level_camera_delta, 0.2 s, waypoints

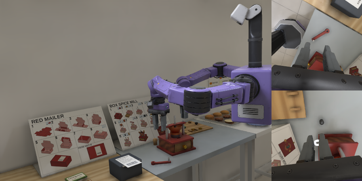R 283 412 1548, 0 100 0, 60 0 -80, 16. L 95 365 1185, 1 100 1, -77 0 64, 34. Base. Camera 568, -1 15 99, 100 7 0

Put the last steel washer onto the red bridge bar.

R486470444499498500484 L499500500500500500500
